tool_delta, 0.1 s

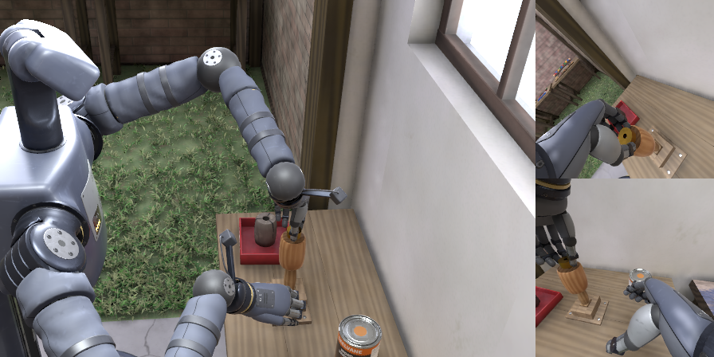R 47 949 918, 0 82 58, 100 0 0, 85, tips 15 -3 125, 21 96 125, 4 96 125, -12 97 122, -28 97 106. L 100 886 1073, 0 100 -1, -22 -1 -98, 24, tips 15 -27 124, 21 -65 125, 4 -66 125, -12 -61 122, -28 -62 110. Base. Camera 1117, 2 57 82, 100 -4 0

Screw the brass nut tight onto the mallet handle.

R500500500500500500499t500499500i500501500m500500500r500500500l500501500 L498501501500499554485t500488497i500506498m500505498r500500500l500500500 B500500500
